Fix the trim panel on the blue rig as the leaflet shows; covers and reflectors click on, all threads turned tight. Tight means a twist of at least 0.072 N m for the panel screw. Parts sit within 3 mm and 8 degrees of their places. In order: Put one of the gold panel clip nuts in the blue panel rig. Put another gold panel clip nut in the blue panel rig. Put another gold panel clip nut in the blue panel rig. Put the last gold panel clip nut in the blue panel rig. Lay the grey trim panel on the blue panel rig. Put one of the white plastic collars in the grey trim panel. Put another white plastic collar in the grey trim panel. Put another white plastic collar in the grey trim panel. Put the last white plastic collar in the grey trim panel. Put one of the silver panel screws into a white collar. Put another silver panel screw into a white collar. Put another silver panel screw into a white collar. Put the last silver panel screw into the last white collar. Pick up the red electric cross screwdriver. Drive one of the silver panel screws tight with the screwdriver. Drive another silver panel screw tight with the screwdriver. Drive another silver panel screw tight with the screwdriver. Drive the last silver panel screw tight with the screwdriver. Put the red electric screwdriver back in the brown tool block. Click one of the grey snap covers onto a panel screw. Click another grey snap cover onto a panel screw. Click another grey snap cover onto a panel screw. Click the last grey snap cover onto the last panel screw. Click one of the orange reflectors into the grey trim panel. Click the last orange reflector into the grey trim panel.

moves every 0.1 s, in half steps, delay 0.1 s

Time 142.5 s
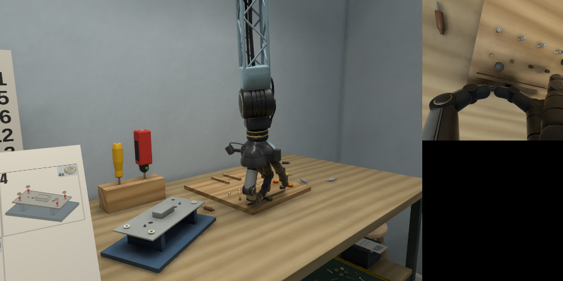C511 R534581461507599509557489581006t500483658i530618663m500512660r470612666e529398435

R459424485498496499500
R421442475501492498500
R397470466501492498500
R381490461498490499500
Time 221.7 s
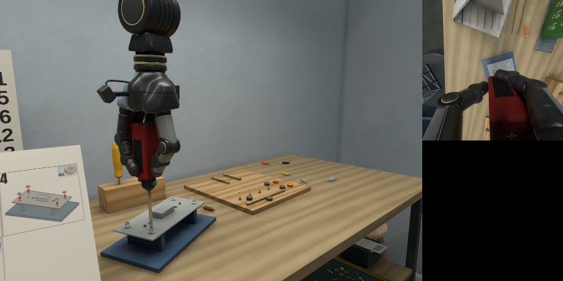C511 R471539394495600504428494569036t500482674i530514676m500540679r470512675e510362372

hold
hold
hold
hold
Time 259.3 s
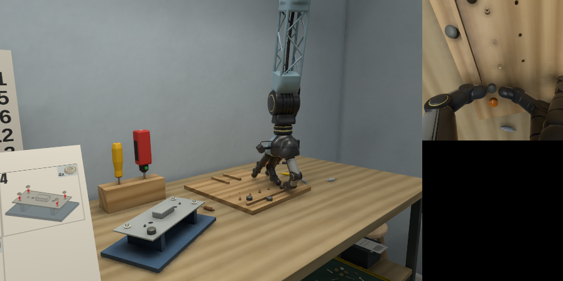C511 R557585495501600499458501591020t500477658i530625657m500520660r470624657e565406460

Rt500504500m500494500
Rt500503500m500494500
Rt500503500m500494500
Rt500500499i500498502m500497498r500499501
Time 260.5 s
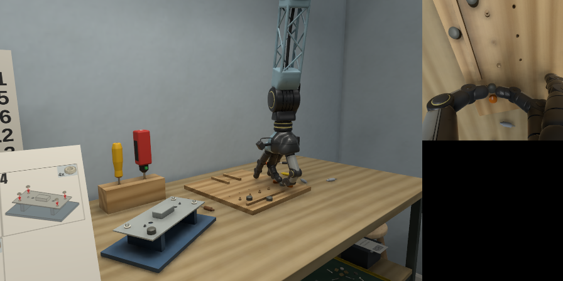C511 R557581496500600499458501591011t500480658i530609668m500515661r470611667e565403459

R483432490500494500500i500499501r500498502
R462426477500490500500
R432442461500484500500
R410468446498480499500
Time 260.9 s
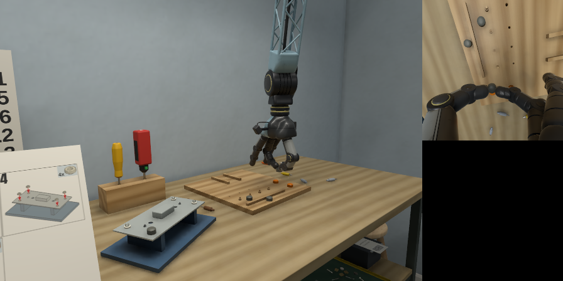C511 R552568492500600500454500589011t500480658i530608669m500515661r470609669e564391455

R399490438498478499500
R396496439500476500500
R399498438500474500500
R400498436500472500500
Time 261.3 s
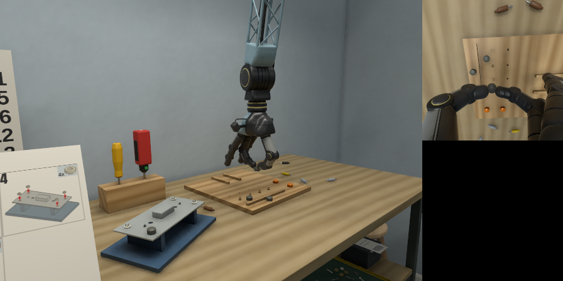C511 R531565480500600500439500580011t500480658i530608669m500515661r470608670e550387446

R397498437500472500500
R397498437500472500500
R397498437500474500500
R399498438500474500500
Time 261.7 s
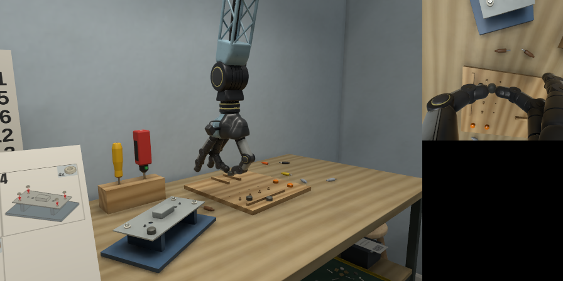C511 R510565467500600500425501566011t500480658i530608669m500515661r470608670e536387436

R399496438500474500500
R399498438500476500500
R403498443500480500500
R412500447500482500500
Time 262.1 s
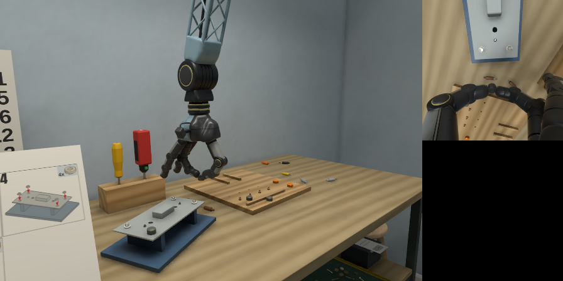C511 R489564455501600500414501551011t500480658i530608669m500515661r470608670e523388424

R428506457499486502500
R442512463499490502500
R466520479
R483524490
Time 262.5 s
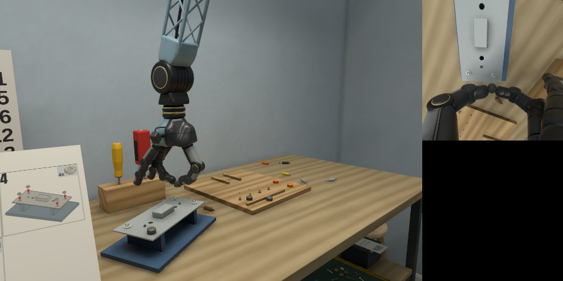C511 R475566446501600500410501543011t500480658i530608669m500515661r470608670e515392416

R497520496
hold
hold
hold
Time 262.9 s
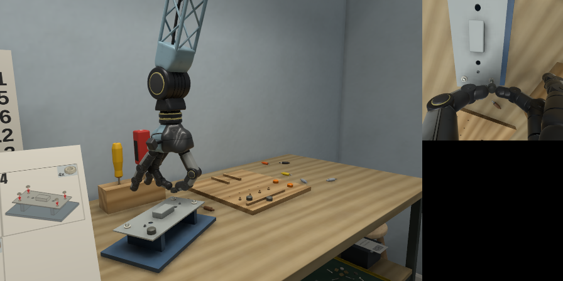C511 R474569445500600499410501543011t500480658i530608669m500515661r470608670e513395415

R500500500500498500500
hold
hold
R499502497503500499500
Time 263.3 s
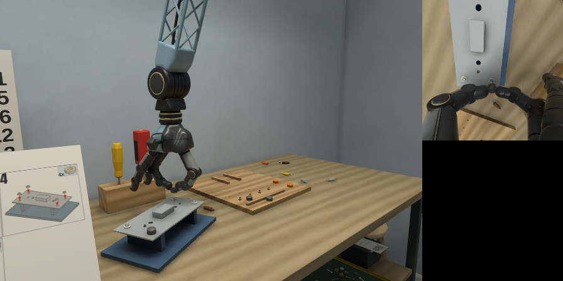C511 R474569445500600499409501543011t500480658i530608669m500515661r470608670e513395415

R498506495
R497510492504500497500
R499510493504502497500
R498510495503500499500
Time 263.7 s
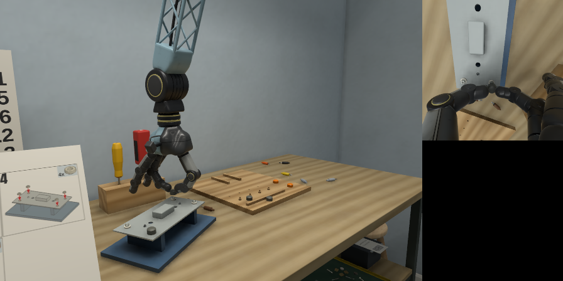C511 R473570444502600501410501543011t500480658i530608669m500515661r470608670e511396413

R499512497
R502512501
R502510501
R500506500
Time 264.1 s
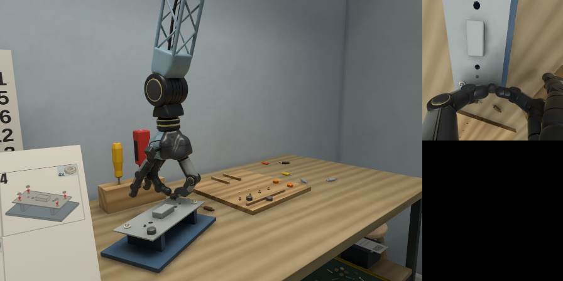C511 R473573444502600502410501543011t500480658i530608669m500515661r470608670e510398411

R501506498
hold
hold
R498502499
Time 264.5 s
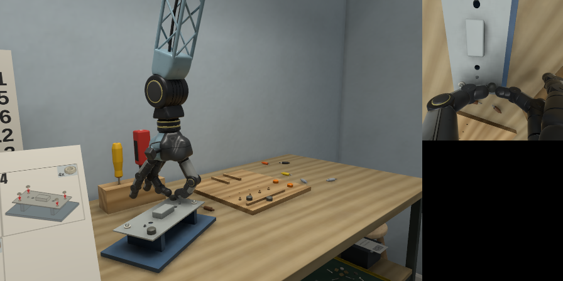C511 R473574444502600502410501543011t500481658i530608669m500515660r470608670e510399411

hold
R498504499
R498508499
R498514499
R500520500
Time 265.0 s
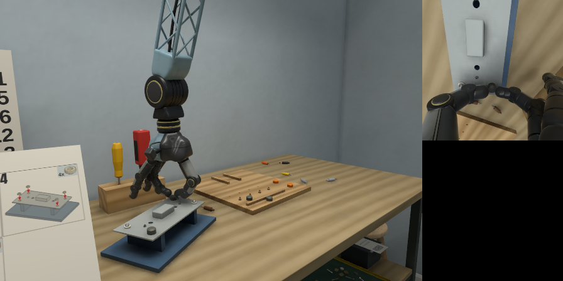C511 R473574444502600502410501543011t500481658i530608669m500515660r470608670e510400411

R500522500
R500524500
hold
R500522500
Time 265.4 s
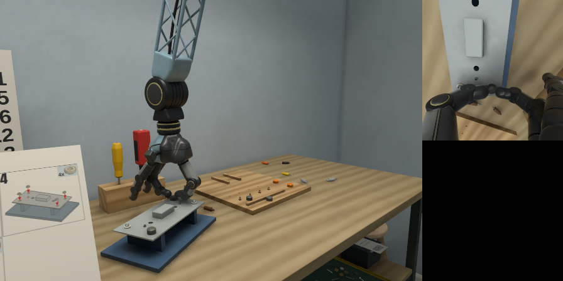C511 R473575444502600502410500543012t500480656i530608669m500515658r470608670e509401412

R500520500
R501512498
R500504500
R500500500
R500498500
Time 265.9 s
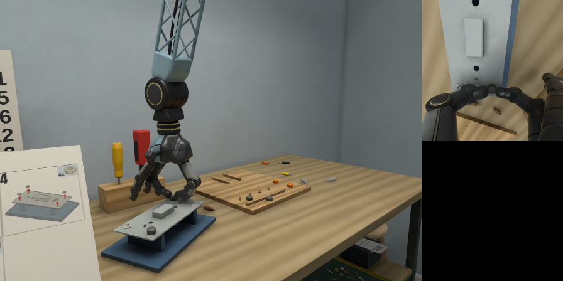C511 R473575444502600502410501543012t500480657i530608669m500515659r470608670e509400412

R500498500
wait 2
Rt500502499m500497499
Rt500500499m500499500
Rt500499500m500501500
Rt500499500
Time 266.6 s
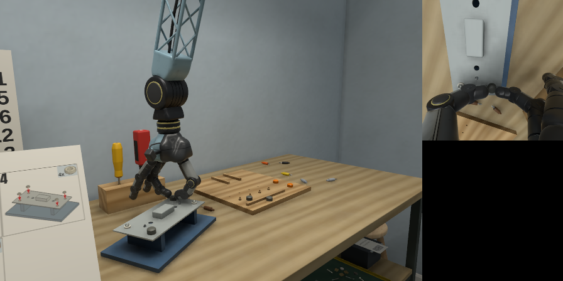C511 R473574444502600502410501543013t500480658i530608669m500515660r470608670e510400412

Rt500498500m500502500
Rt500498500m500502500
Rt500495500m500504500
Rt500497500i500507495m500505500r500507495
Rt500499500i500512492r500511492
Ri500512491m500502500r500513491
R500488500i500509493r500510493
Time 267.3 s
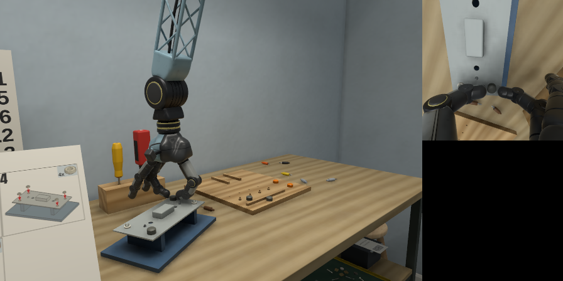C511 R473574444502600502410501543021t500476658i530614665m500520660r470614666e510400412

R501466498i500506495r500506495
R511446505500496500500
R534436516500490500500i500502498r500502498
R564452533500478500500
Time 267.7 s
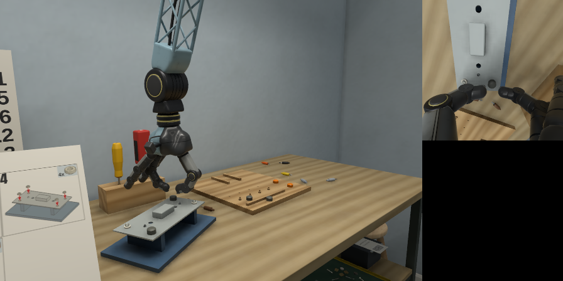C511 R474568444502600502409500542021t500476658i530623658m500521660r470622659e511394411

R593478547498460499500i500501499
R611502555496446498500
R614508559496438500500
R614510559497432501500
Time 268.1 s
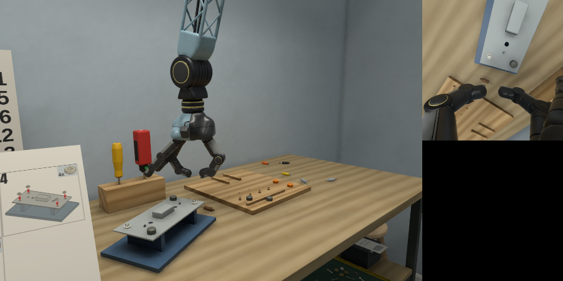C511 R491562453501600502401501516021t500476658i530625657m500521660r470622659e524386423

R612510558498430499500r500503497
R609516554498436499500
R604524552498442499500
R585540541498454499500
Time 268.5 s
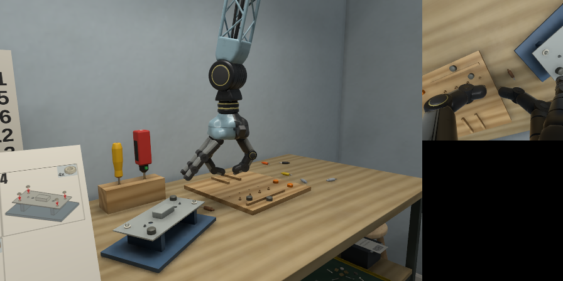C511 R514565464500600501405500468021t500476658i530625657m500521660r470622659e543386441

R552556525498466499500r500504496
R522562510500480500500
R507554503
R502534501
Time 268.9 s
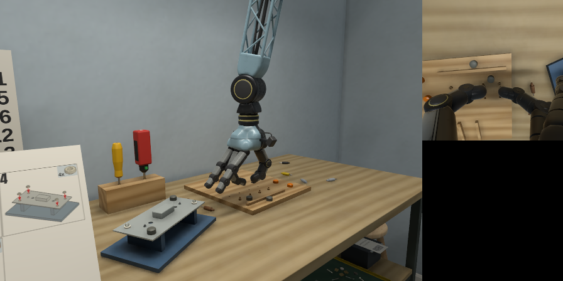C511 R527575470500600499417500444021t500476658i530625657m500521660r470622659e553395451

R500516500
R497502501500500500500
hold
hold
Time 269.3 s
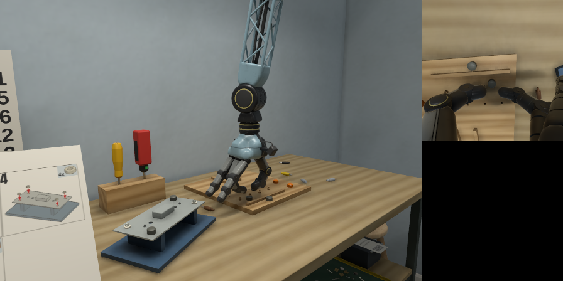C511 R527580470500600499418500443021t500476658i530625657m500521660r470622659e552399452

hold
R502506501
R504514502
R504520502
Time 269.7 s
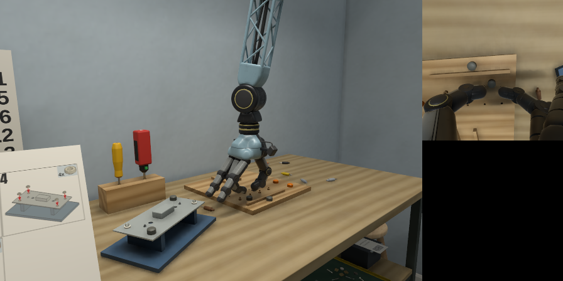C511 R527580470500600499418500443021t500476658i530625657m500521660r470622659e552399452

R502520501
R500516500
R500510500
hold
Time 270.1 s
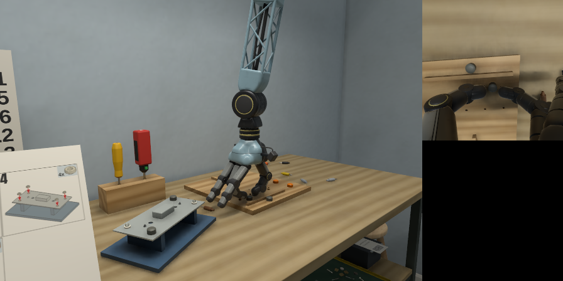C511 R527584471500600499418500443021t500476658i530625657m500521660r470622659e552403453

R500502500
hold
R500500500501500498500
hold
hold
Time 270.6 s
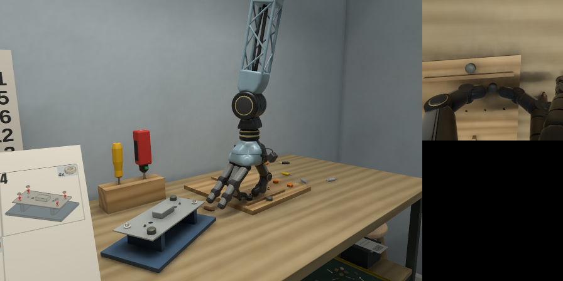C511 R527585471501600500418500443021t500476658i530625657m500521660r470622659e551404452

R501500498t500502500m500498500r500503498
Rt500505500m500495500
Rm500495500
Rt500504500m500495500
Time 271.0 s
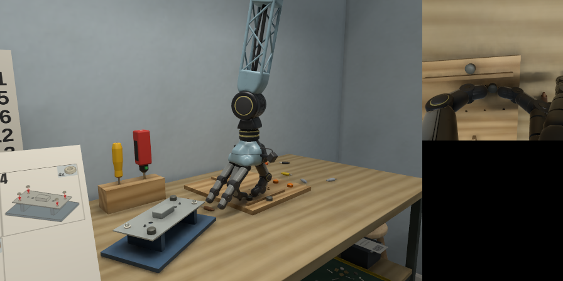C511 R527585471501600500418501443016t500479658i530625657m500518660r470624658e550404452

Rt500504500m500495500
Rt500499500m500498500
Rt500500499i500498502m500497498r500498502
Ri500494505m500496497r500493506
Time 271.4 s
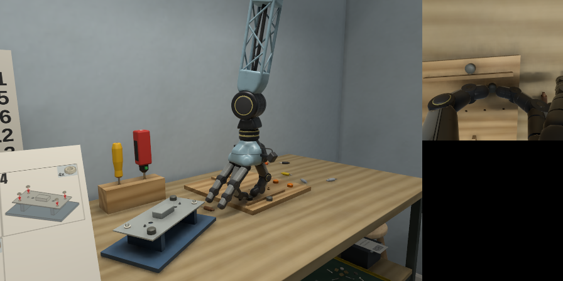C511 R527585471501600500418501443011t500481658i530625657m500515661r470624657e550404452

Rt500503499i500493506m500496498r500493506
R500496500i500492506r500492506
R500492500i500492506r500492506
R500486500t500503498i500492506r500493505
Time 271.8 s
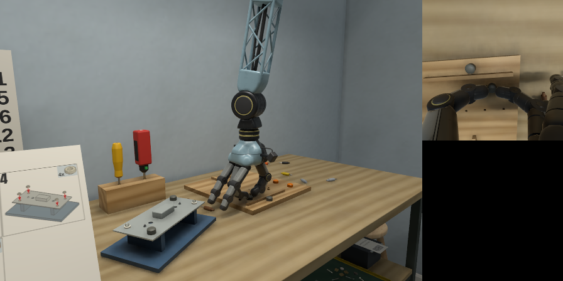C511 R527584471501600500418501443011t500480658i530616663m500515660r470616664e550403452

R500480500i500493505r500494504
R500464500
R497448496
R483432485
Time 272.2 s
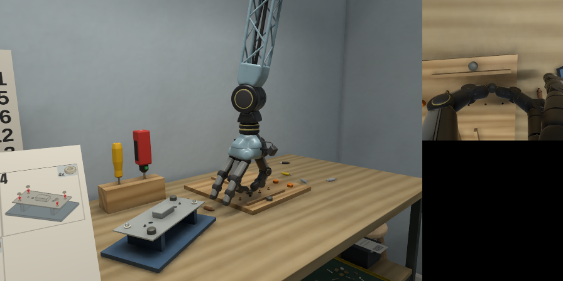C511 R527579471501600500418501443011t500481658i530609669m500515660r470609668e551399451

R464426469
R437444446
R420470426
R410490419
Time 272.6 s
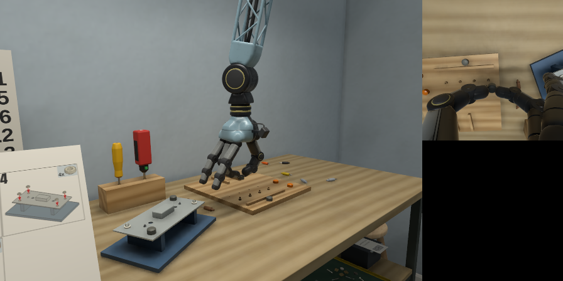C511 R518566462501600500418500443011t500481658i530609669m500515660r470609669e548387445

R408496418
R410498419
R411498417
R410498419e432502430
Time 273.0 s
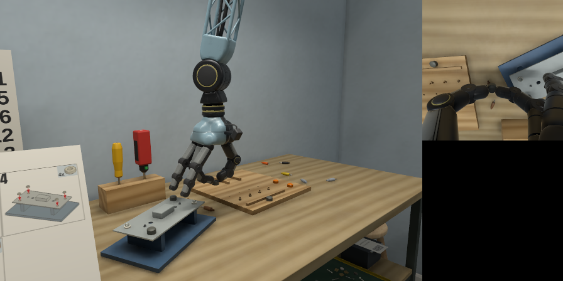C511 R499565446501600500418501443011t500481658i530609669m500515660r470609669e532385432

R408498418
R408496418
R411498417
R410496419
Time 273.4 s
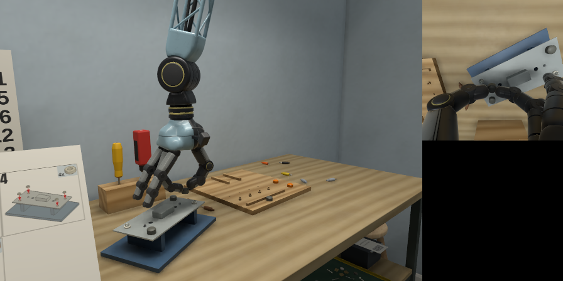C511 R480564429501600500418501443011t500481658i530609669m500515660r470609669e519386417

R412498420
R415498424499500502500
R423500430
R435504442
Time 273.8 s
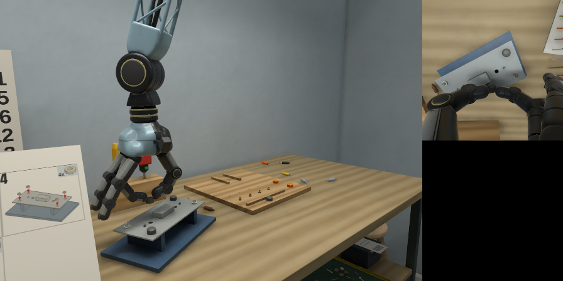C511 R462564413501600500418501443011t500481658i530609669m500515661r470609669e509389404

R449512453
R469520472
R485526489
R496518498
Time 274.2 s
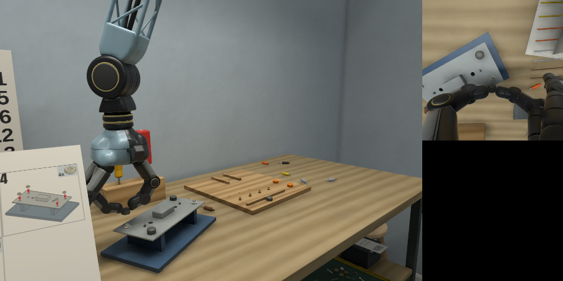C511 R453567405501600500418501443011t500481658i530609669m500515661r470609669e503393396

hold
hold
R503500499
hold
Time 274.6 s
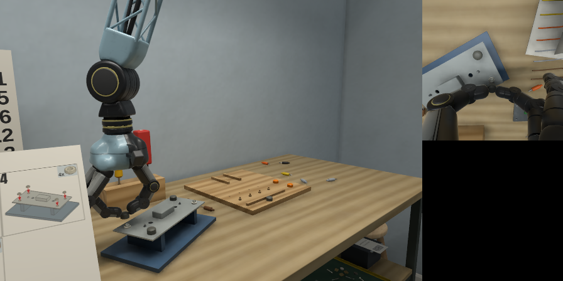C511 R453569405501600500418500443011t500481658i530609669m500515661r470609669e502396396

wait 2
R503502499
R504506495502500501500
R506510492
R504510491
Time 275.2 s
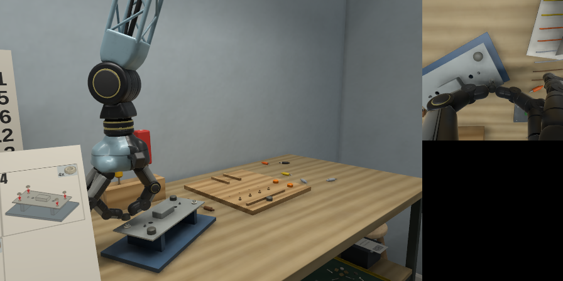C511 R453570404501600500418501443011t500481658i530609669m500515661r470609669e502396396

R504510495
R503510499
R500510500
R500510500
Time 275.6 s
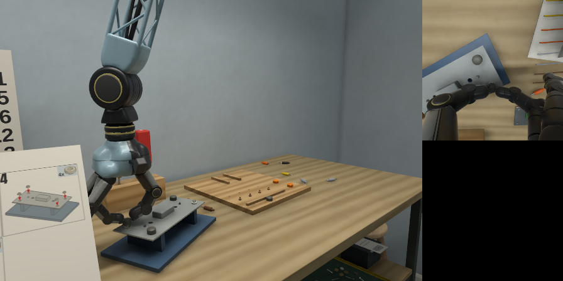C511 R454572403500600500418501443011t500481658i530609669m500515661r470609669e501397395

R500508500
R500506500
hold
hold
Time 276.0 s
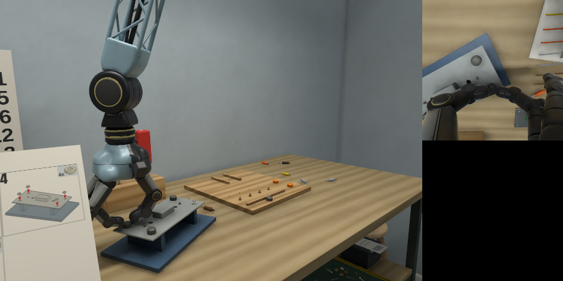C511 R454573403500600500418501443011t500481658i530609669m500515661r470609669e501399395

R500508500
R500514500
R500518500
R500522500
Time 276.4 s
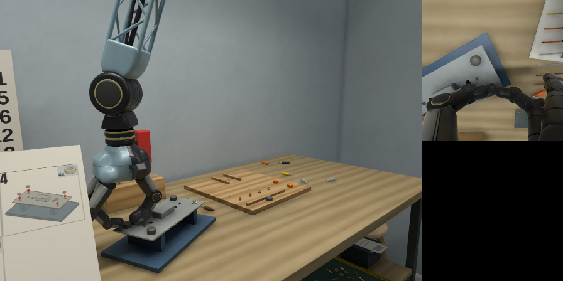C511 R454574403500600500418500443012t500480658i530609669m500515659r470609669e501399395

R502522501
R502522501
hold
R500518500
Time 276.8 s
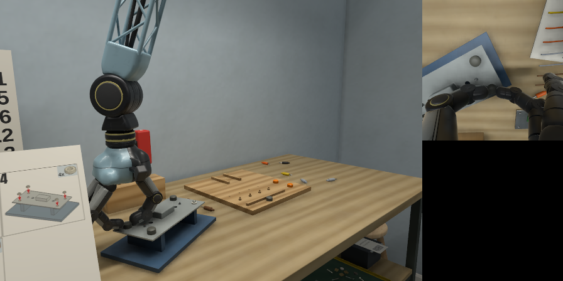C511 R454575403500600501418501443013t500480656i530609669m500516659r470609669e500400395

R500510500
R500502500
R500498500
R500494500
hold
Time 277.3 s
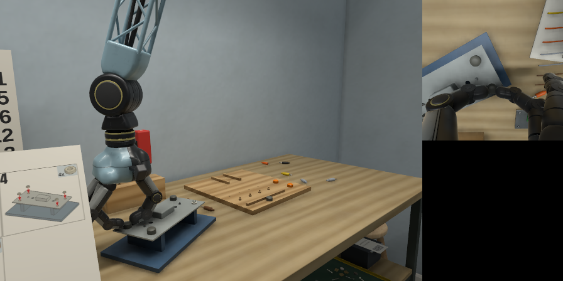C511 R454575403500600500418501443012t500480657i530609669m500515660r470609669e501400395

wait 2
Rt500501499m500498499
Rt500500499m500499500
Rt500499500m500501500
Rt500499500
Rt500498500m500502500
Rt500498500m500502500
Rt500496500i500502499m500505500r500502499
Rt500498500i500509494r500508494
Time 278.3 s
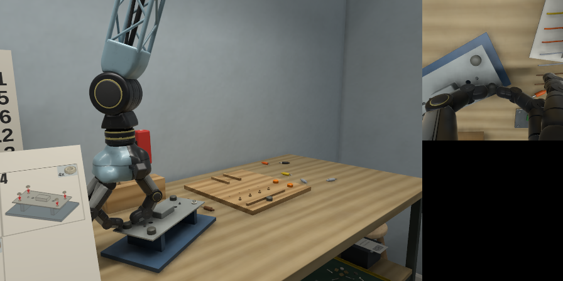C511 R454574403500600500418501443015t500479657i530609669m500517660r470609669e501399395

Ri500512491r500511492
Ri500511491r500511492
R500488500i500507494r500508494
R501466498i500505496
